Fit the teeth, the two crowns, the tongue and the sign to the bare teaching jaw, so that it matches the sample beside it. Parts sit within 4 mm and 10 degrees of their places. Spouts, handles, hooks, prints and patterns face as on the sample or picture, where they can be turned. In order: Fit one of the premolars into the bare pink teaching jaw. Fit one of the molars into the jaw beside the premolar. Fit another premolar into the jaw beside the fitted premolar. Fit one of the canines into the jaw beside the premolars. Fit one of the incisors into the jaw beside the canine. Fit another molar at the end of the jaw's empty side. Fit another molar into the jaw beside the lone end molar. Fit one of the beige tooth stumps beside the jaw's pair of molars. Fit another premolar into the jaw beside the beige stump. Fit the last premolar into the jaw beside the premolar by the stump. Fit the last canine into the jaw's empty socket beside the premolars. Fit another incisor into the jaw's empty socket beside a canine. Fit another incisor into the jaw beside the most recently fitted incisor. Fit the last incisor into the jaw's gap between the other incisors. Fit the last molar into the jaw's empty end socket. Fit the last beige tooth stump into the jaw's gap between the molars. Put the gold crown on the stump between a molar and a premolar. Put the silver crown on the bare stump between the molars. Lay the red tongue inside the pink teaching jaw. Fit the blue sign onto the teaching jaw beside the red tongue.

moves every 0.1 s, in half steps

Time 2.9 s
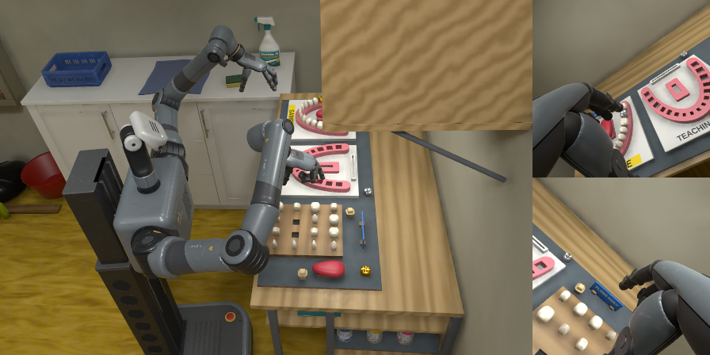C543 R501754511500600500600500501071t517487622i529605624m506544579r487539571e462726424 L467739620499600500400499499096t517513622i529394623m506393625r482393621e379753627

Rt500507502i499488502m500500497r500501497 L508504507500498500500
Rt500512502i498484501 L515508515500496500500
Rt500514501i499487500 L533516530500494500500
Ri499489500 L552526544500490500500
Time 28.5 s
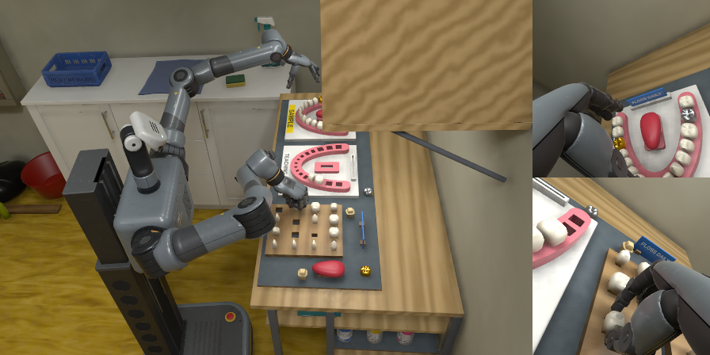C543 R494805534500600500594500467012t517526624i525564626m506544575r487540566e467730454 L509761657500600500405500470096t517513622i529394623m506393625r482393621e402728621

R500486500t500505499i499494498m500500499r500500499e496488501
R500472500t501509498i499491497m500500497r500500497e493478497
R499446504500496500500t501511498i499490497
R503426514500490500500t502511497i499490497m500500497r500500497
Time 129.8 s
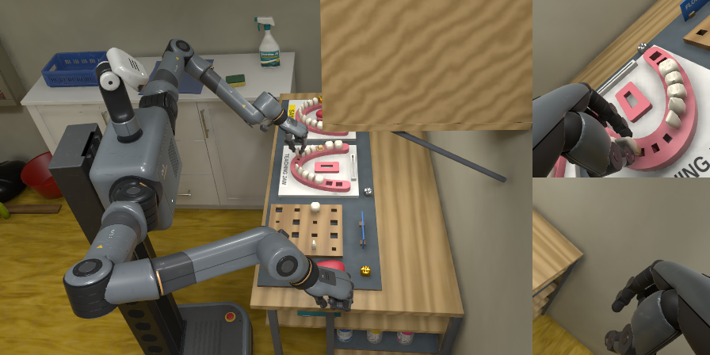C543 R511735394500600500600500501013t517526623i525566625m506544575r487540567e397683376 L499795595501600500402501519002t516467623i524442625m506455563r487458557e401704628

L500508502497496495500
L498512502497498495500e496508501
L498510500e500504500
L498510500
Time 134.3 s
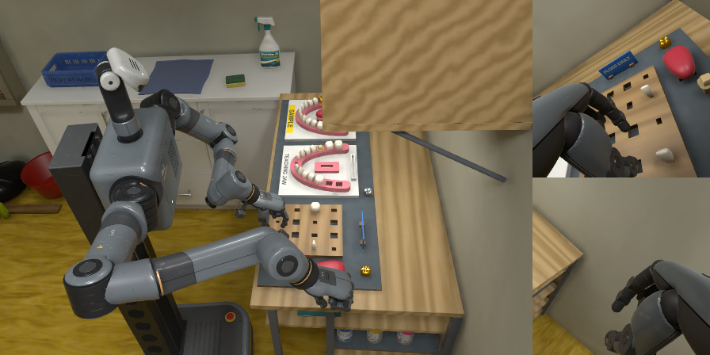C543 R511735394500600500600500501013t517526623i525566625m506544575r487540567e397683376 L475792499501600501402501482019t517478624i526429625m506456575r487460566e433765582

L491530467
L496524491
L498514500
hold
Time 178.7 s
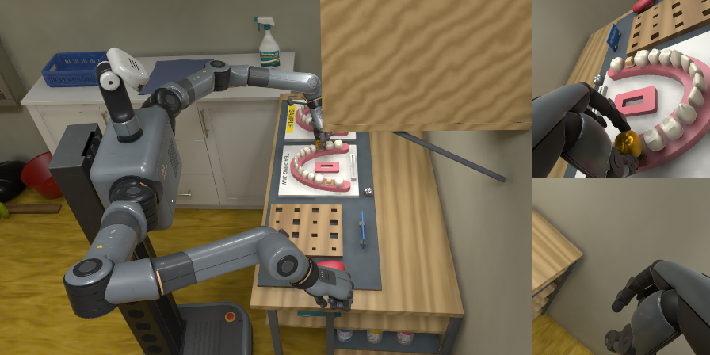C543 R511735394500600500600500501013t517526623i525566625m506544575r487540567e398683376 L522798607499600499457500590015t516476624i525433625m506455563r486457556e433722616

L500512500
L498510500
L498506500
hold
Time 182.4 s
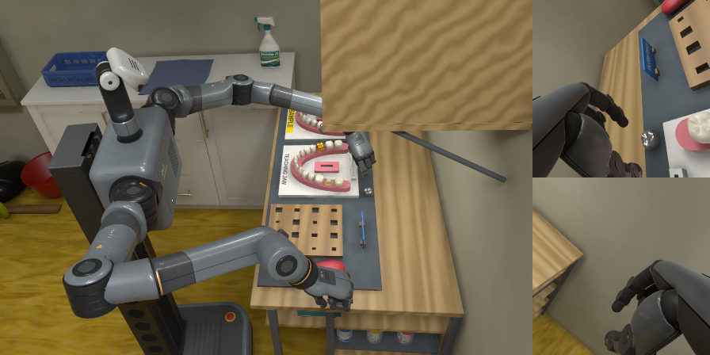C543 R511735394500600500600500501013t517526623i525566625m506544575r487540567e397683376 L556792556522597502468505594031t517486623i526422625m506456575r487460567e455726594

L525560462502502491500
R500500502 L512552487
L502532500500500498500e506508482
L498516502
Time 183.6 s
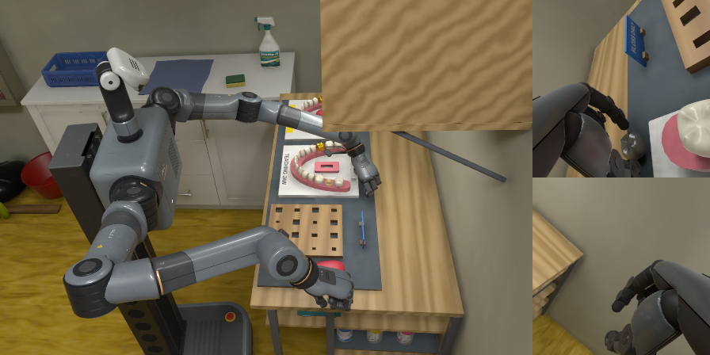C543 R511735395500600500600500501013t517526623i525566625m506544575r487540567e397683376 L559810550526597503468506595023t517481623i526427625m506456575r487460567e459734582

L500510500t500497500i500504500
R500500500 Lt500496500i500504500
Lt500496500i500504500
Lt500496500i500504500
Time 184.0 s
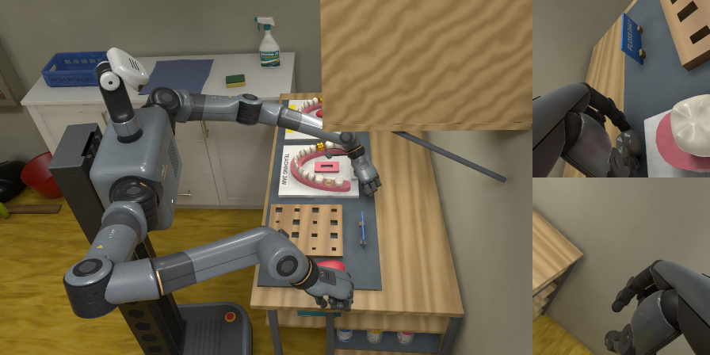C543 R511735394500600500600500501013t517526623i525566625m506544575r487540567e397683376 L559811550526597503468506595017t517477624i525432625m506456575r487460567e459735581

L500498502t500499500i500501500
L500486502t501495499i500505499m500500499r500500499
L498468500t501491498i499509497m500500497r500500497
L490442502500502500500t501490498i499510497
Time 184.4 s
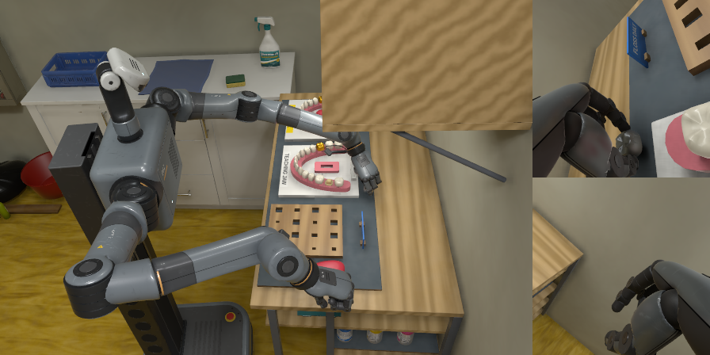C543 R511735394500600500600500501013t517526623i525566625m506544575r487540567e397683376 L559807550526597503468506595015t517476623i525433625m506456573r487460565e459733583

L477422505500508500500t501490498i499511497m500500497r500500497
L442424514500520500500m500500497r500500497e462460584
L405442524500532500500m500500497r500500497e444464594
L386470530498538502500m500500497r500500497e436478583
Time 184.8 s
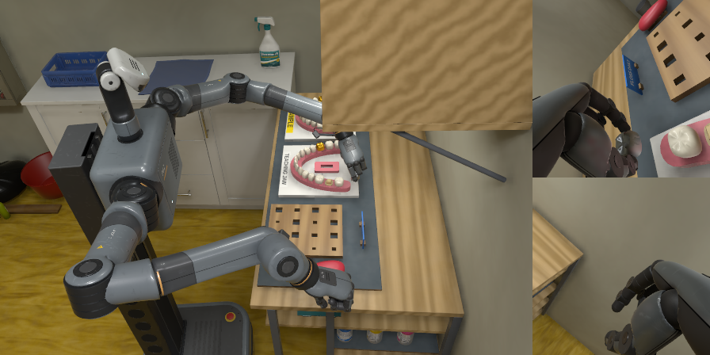C543 R511735394500600500600500501013t517526623i525566625m506544575r487540567e397683376 L544792554527596499485505599015t516476623i525433624m506456569r487460561e450726601

L387492528498540502500e438486564
L407510524500534502500t502489498m500500497r500500497
L432518516500526502500
L462524506498514502500
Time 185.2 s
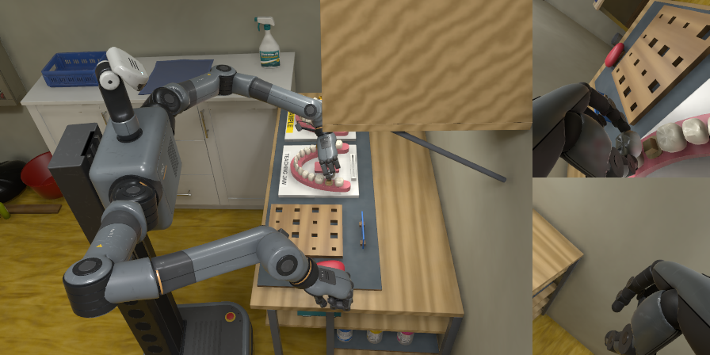C543 R511735395500600500600500501013t517526623i525566625m506544575r487540567e398683376 L525794558525596493507505600015t516476623i525433624m506456566r487460558e439724612

L488522501498506502500m500500497r500499499
L500514500
hold
Lm500499499r500499499
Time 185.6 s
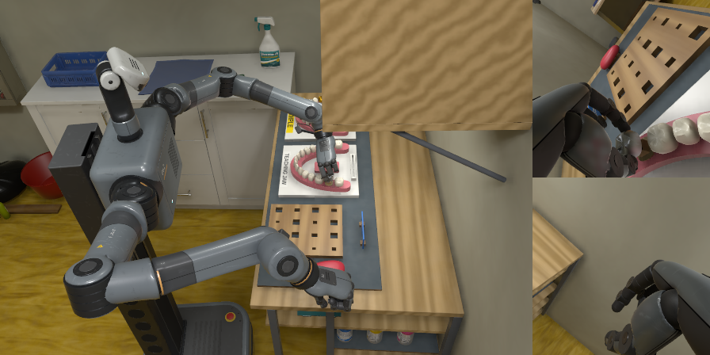C543 R511735394500600500600500501013t517526623i525566625m506544575r487540567e398683376 L525796558525597492509506599015t516476623i525433625m506456564r487459557e438725612

L498500502
L498500502500498500500
L498504500500494500500
L498508500500492500500
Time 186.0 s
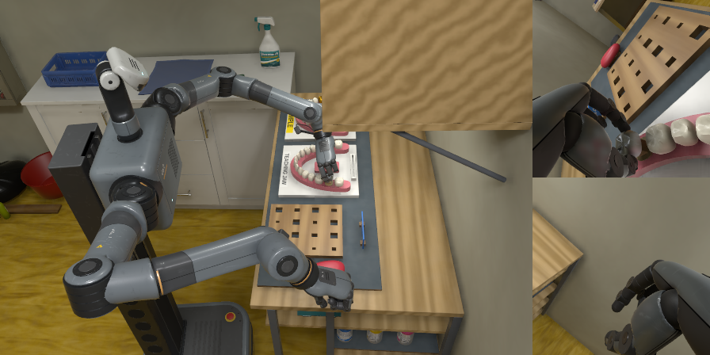C543 R511735394500600500600500501013t517526623i525566625m506544575r487540567e397683376 L525797558525597493506506600015t516476623i525433625m506455563r487458557e438725612

L498510500
L500510500500498498500
L500512500
L500510500
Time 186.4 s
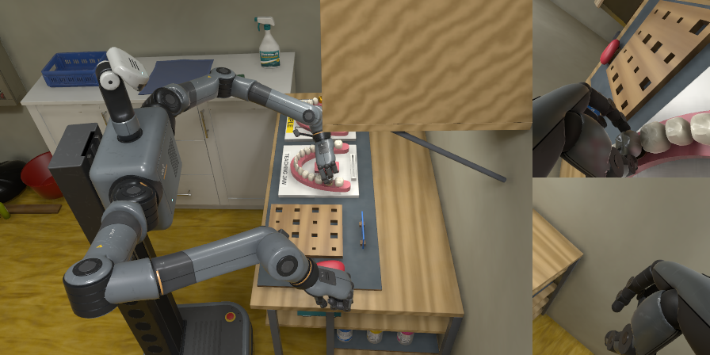C543 R511735394500600500600500501013t517526623i525566625m506544575r487540567e397683376 L525799558526596493504506600015t516476623i525433625m506455563r487458557e437726612

L500506500
hold
hold
L498508500t504486497i499514496r500499500
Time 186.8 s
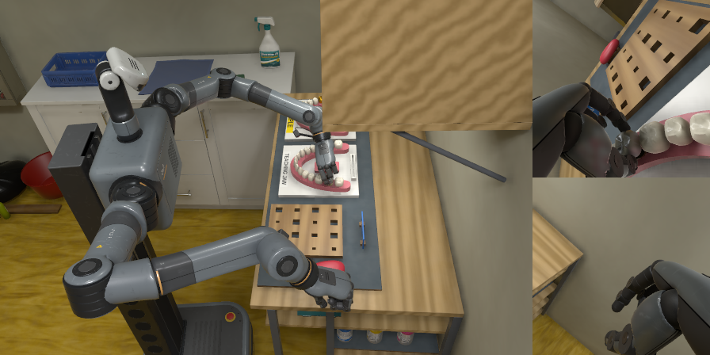C543 R511735394500600500600500501013t517526623i525566625m506544575r487540567e397683376 L525800558526596493504506600015t516475623i525433625m506455563r487458557e437726612

L500516500500498500500t504485497
L500518502
L498518502t504485496i499514496
L500516502
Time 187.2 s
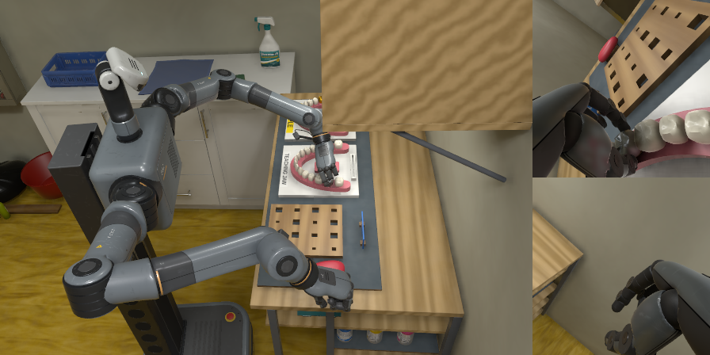C543 R511735394500600500600500501013t517526623i525566625m506544575r487540567e397683376 L525802558526596493503506600014t516475623i525433625m506455563r486457557e437728612

L498516500
L498518500
hold
L498508502
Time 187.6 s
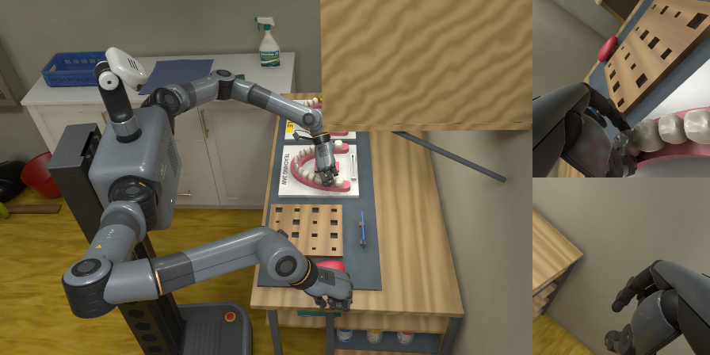C543 R511735394500600500600500501013t517526623i525566625m506544575r487540567e398683376 L525802558526596493503506600014t516475623i525433624m506455563r486457557e437728612

L498500502
L500500500
hold
hold
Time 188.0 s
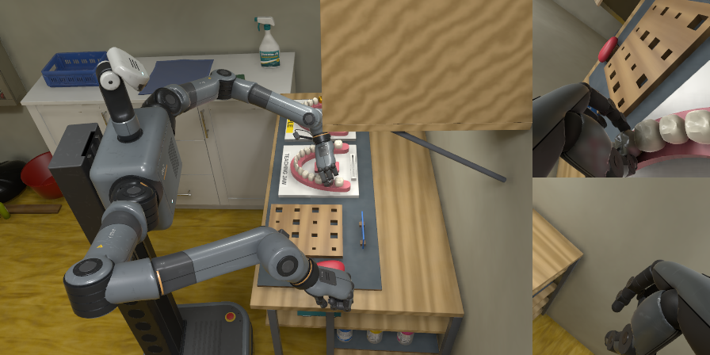C543 R511735394500600500600500501013t517526623i525566625m506544575r487540567e397683376 L525802558526596493503506600014t516475623i525433625m506455563r486457557e437728612

hold
L500500500t503489498i499511497
L500498500t501496499i500504499
Lt500501500i500499500
L500496502t500501500i500499500
L500484500t500502500i500498500
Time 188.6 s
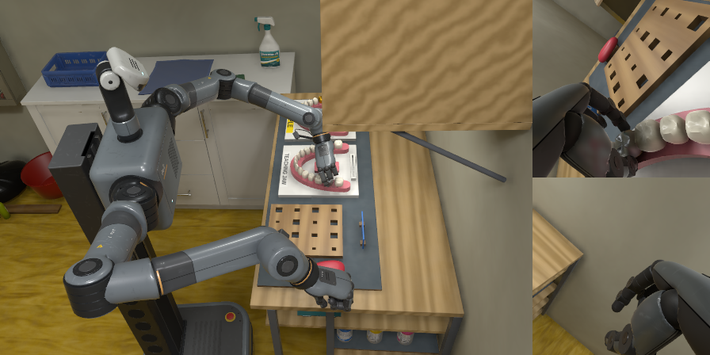C543 R511735394500600500600500501013t517526623i525566625m506544575r487540567e397683376 L525802558526596493503506600017t516477623i525431625m506455563r486457557e437728612

L500468498t500502500i500498500e500478508
L498444490500498502500t500506500i500494500m500500502r500501501e500468510
L496432472t501511500i501489500m500501505r500501505e502468508
L493448430501500506500t501515500i502485500m500500506r500503507e519480492
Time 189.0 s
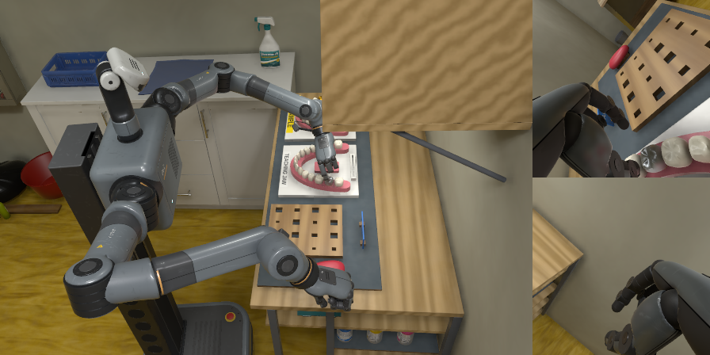C543 R511735395500600500600500501013t517526623i525566625m506544575r487540567e398683376 L524789554525597494502506600029t516485623i526423625m506456566r487458559e437722614

L491474391502498510500t501515500i502485500m500500506r500502507e537496474
L491494371502498512500m500500506r500501505e545506462
L491502369502498510500m500501505r500500503e551510452
L489504370500498510500e552512446
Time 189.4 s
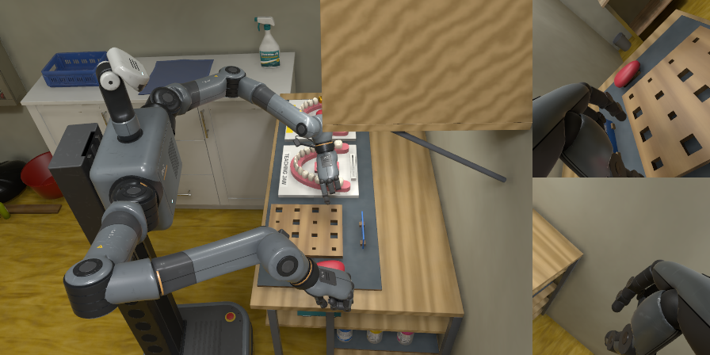C543 R511735394500600500600500501013t517526623i525566625m506544575r487540567e397683376 L522788530517598496501504600047t517497623i527411625m506456573r487460566e447722606

L488504374500498510500m500500502r500500501e551512440
L488504374502498510500e551516430
L489504371502498510500e549512422
L491506371502496510500e545512415
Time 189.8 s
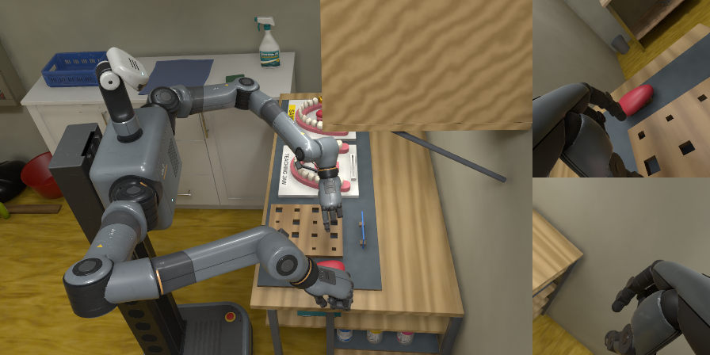C543 R511735395500600500600500501013t517526623i525566625m506544575r487540567e397683376 L519789498508600498498502600048t517497623i527411625m506456575r487460566e458725590

L492506373502496510500e540508410
L489510380500498508500e534508407
L489516392500498508500
L494532422
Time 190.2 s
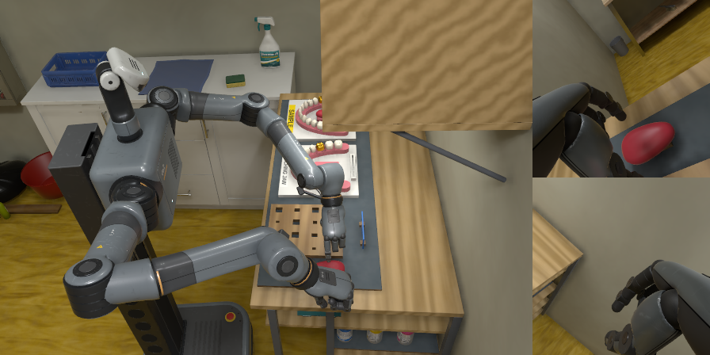C543 R511735394500600500600500501013t517526623i525566625m506544575r487540567e397683376 L517792473501600500497500600048t517497623i527411625m506456575r487460566e466727570

L496546454500500502500
L498542480
L499528496
L500514502
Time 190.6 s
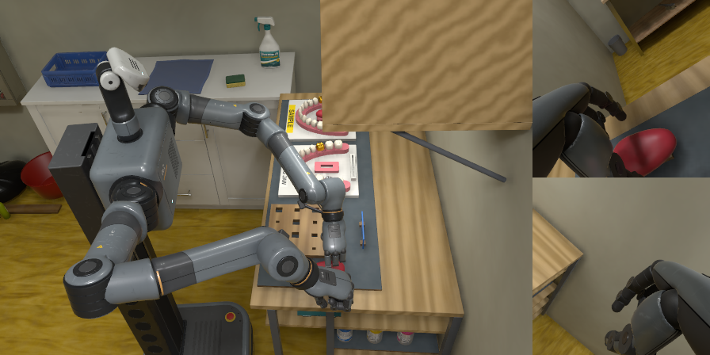C543 R511735394500600500600500501013t517526623i525566625m506544575r487540567e397683376 L516800468500600500497500600048t517497623i527411625m506456575r487460566e466731561

hold
hold
R500500500
L500502502t500498500i500502500
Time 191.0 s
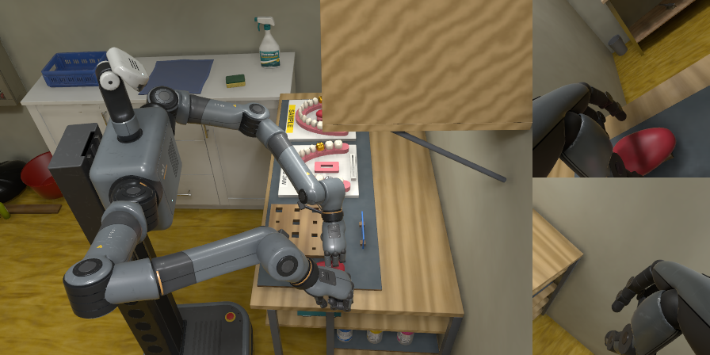C543 R511735394500600500600500501013t517526623i525566625m506544575r487540567e398683376 L516800468500600500497500600047t517497623i527411625m506456575r487460566e465732561

L500516502500498500500t500494501i499506501m500500499r500500499
L498532502t500498500i500501500m500501500r500500501
L498536500i500499500
L500530500i500498500m500500501r500500501
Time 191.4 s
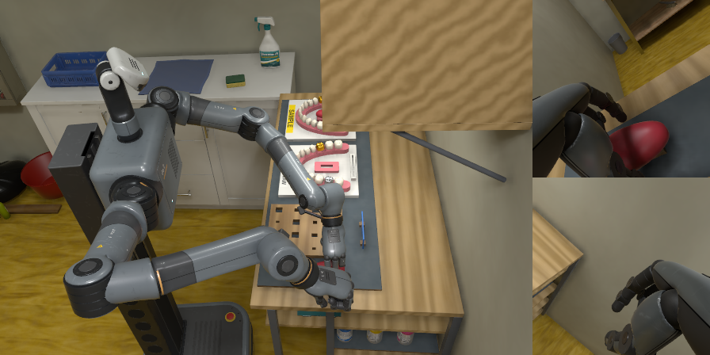C543 R511735395500600500600500501013t517526623i525566625m506544575r487540567e398683376 L516806469500600500496500600043t517494623i527413625m506457575r487460567e464734560

L500520500t500501500
L498512498
L500504500
hold
hold
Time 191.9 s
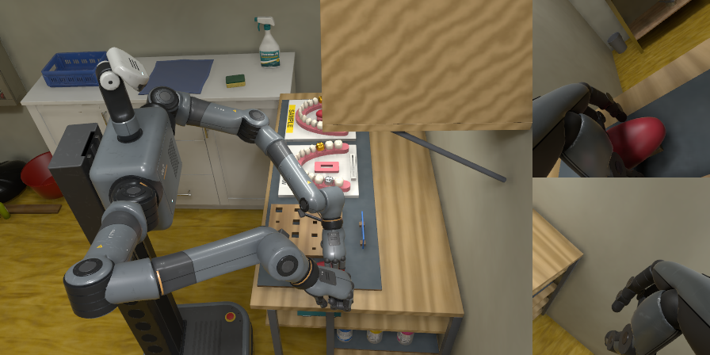C543 R511735394500600500600500501013t517526623i525566625m506544575r487540567e398683376 L516809469500600500496500600044t517495623i527412625m506456575r487460567e464736559

Lt500497500i500501499
Lt500495500i500503499
Li500504500
Lt500496500i499506500
Lt500497500i499506500
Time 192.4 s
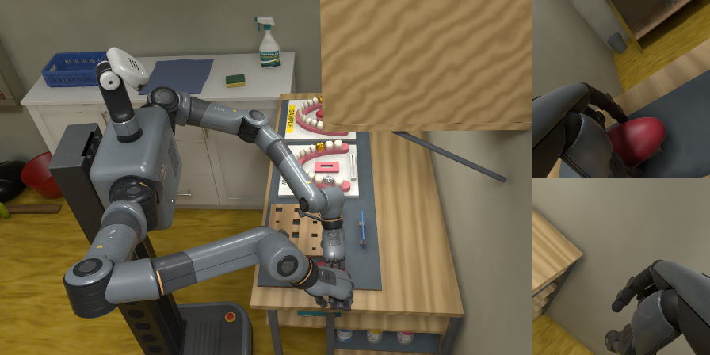C543 R511735394500600500600500501013t517526623i525566625m506544575r487540567e398683376 L516809469500600500496500600037t517490623i527418625m506456575r487460567e464736559

Lt500497500i499505500
Lt500497500i500505500
Li500505500
Lt500501500i500501500
Lt501496500i500504500m500500498r500500498
Lt500492500i499508499m500500497r500500497
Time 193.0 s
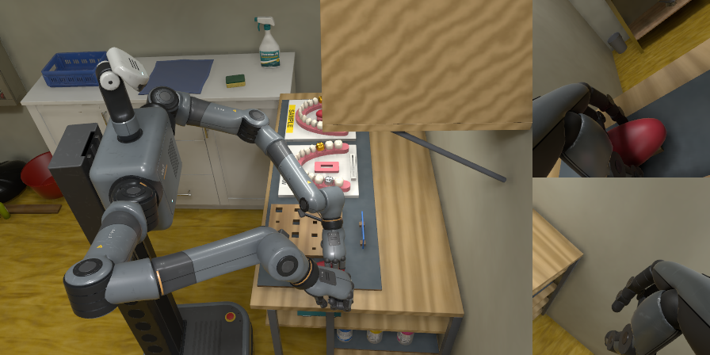C543 R511735394500600500600500501013t517526623i525566625m506544575r487540567e398683376 L516809468500600500496500600033t517489623i526422625m506456575r487460567e464736559

Lt500490500i499510499
L500498500t500489499i499511498m500500497r500500497
L500486500t501489499i499511498m500500497r500500497
L500468502m500500497r500500497
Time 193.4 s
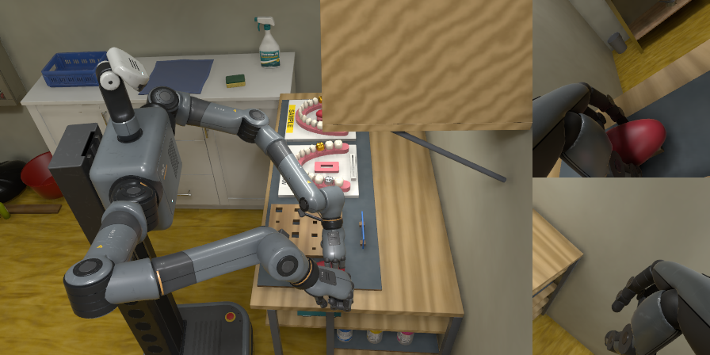C543 R511735394500600500600500501013t517526623i525566625m506544575r487540567e398683376 L516809468500600500496500600031t516487624i526423625m506456572r487460563e464735559

L500440508t502489499m500500497r500500497e510468527
L498420521e513454540
L503418554m500500497r500500497
L507430591
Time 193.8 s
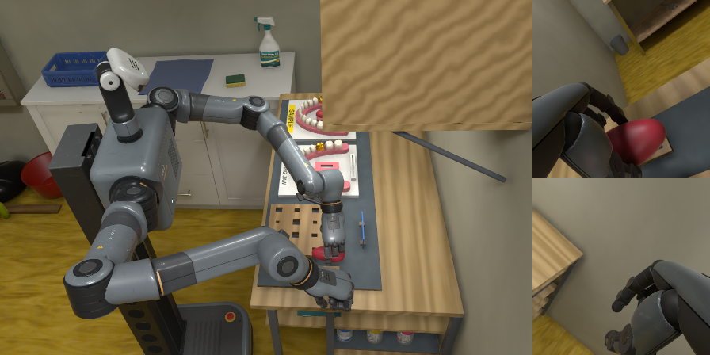C543 R511735394500600500600500501013t517526623i525566625m506544575r487540567e398683376 L517793474501600500496500600031t516487624i526423625m506456568r487460560e466727569

L510460616m500500497r500499498
L511488630
L512500634m500500497r500499499e466490581
L512502632
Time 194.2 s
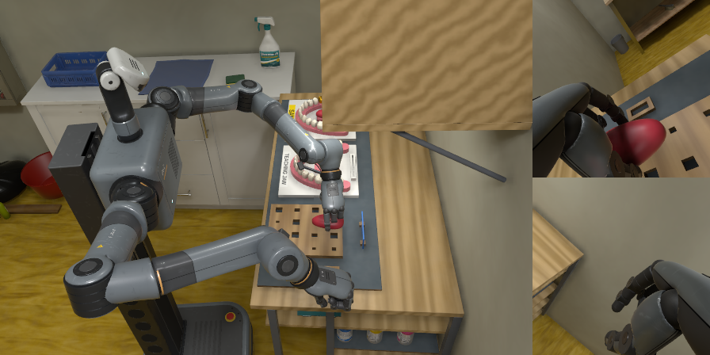C543 R511735395500600500600500501013t517526623i525566625m506544575r487540567e398683376 L519787501501600499496501600031t516487624i526423625m506456565r487459558e459724588

L511502630m500499499r500499499
R498500498 L511500629
L511500630e464486551
L511500630e466484544
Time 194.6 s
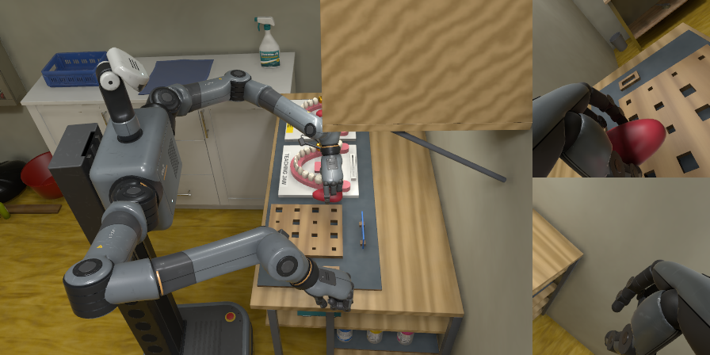C543 R511735394500600500600500501013t517526623i525566625m506544575r487540567e397683376 L521788530501600499496501600031t516487624i526423625m506455564r487458557e451722602

L512500632e471492535
L511500630e473494528
R500500500 L511500630e476490523
L511502629e485494515
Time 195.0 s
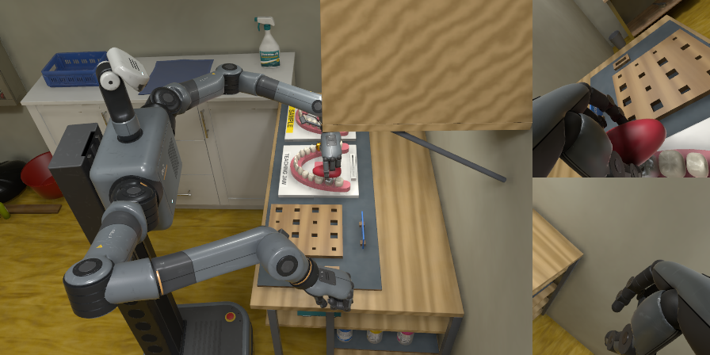C543 R511735394500600500600500501013t517526623i525566625m506544575r487540567e397683376 L524788555500600499496501600031t516487624i526423625m506455564r487458557e444720609

L511510620e493500506
L511522608
L506540574
L502554538
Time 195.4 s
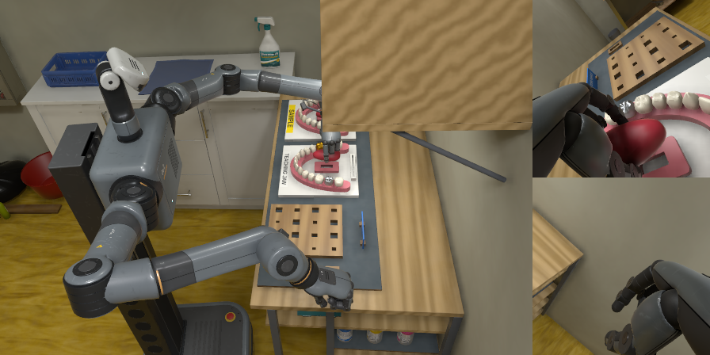C543 R511735395500600500600500501013t517526623i525566625m506544575r487540567e397683376 L526793582500600499496501600032t516487624i526423625m506455564r487458557e444722609

L503546514
L500528502t503489499r500499500
L500512500
L500504500502500500500
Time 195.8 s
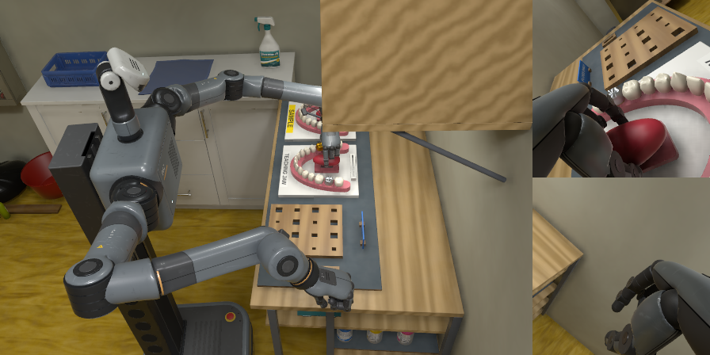C543 R511735394500600500600500501013t517526623i525566625m506544575r487540567e397683376 L526800584500600499496501600032t516487624i526423625m506455564r486457557e445726606

hold
hold
hold
hold
R500500500 L500502498
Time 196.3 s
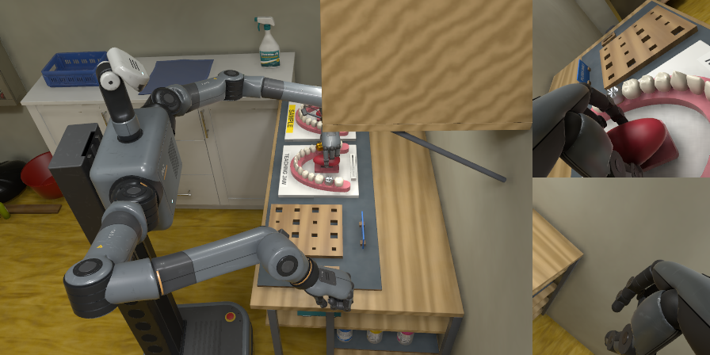C543 R511735394500600500600500501013t517526623i525566625m506544575r487540567e397683376 L526800584500600500496500600032t517487624i526423625m506455564r486457557e445726606

L497506496
L498510498502500500500
L500510500
L500510500
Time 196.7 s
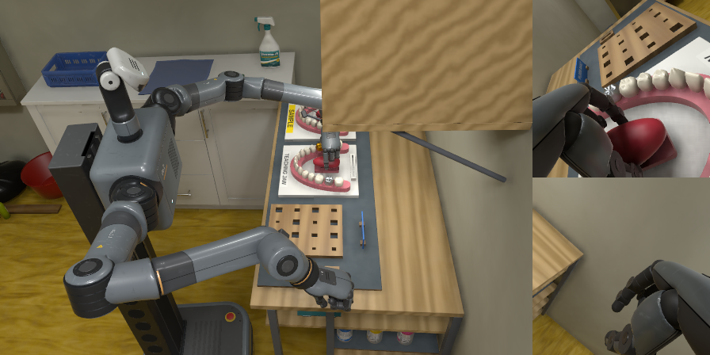C543 R511735395500600500600500501013t517526623i525566625m506544575r487540567e398683376 L526802583500600501496499600032t517487624i526423625m506455564r486457557e445727606

L500510500
hold
hold
hold
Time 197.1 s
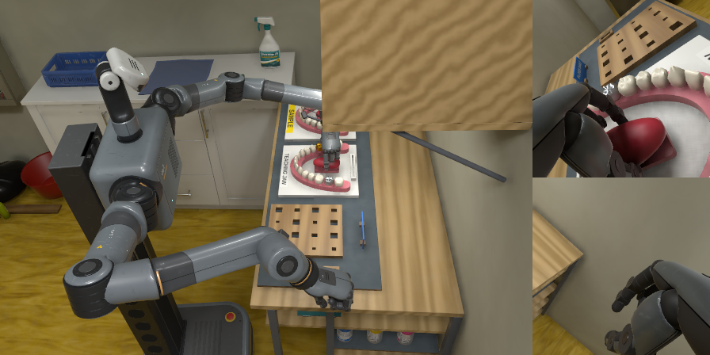C543 R511735394500600500600500501013t517526623i525566625m506544575r487540567e398683376 L526803583500600501496499600032t517487624i526423625m506455564r486457557e446727605

L498510500t501487498i499513498
L498516500t501484498i499515498
L498520500
L498522500t503484498i499515497
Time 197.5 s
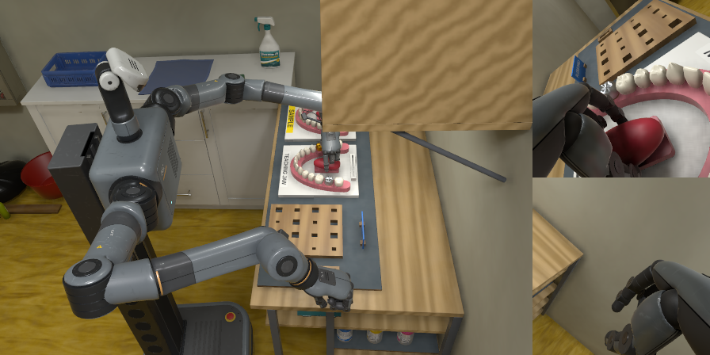C543 R511735394500600500600500501013t517526623i525566625m506544575r487540567e398683376 L526805583501600501496499600031t515487623i526424625m506455564r486457557e446728605

L498520502
L500518502
hold
hold
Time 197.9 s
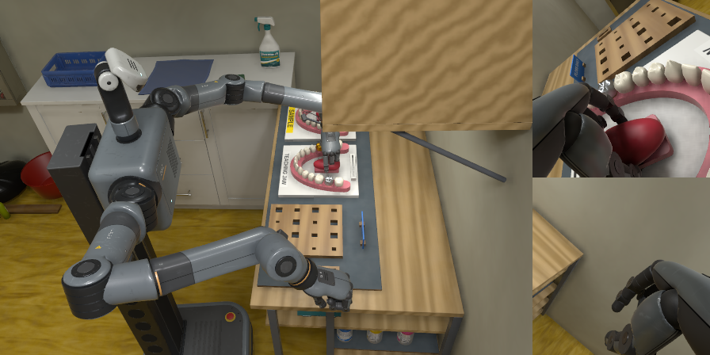C543 R511735394500600500600500501013t517526623i525566625m506544575r487540567e398683376 L526806583501600501496499600031t515487623i526424624m506455564r486457557e446729604

L500508502
L498500502
L500500502
hold
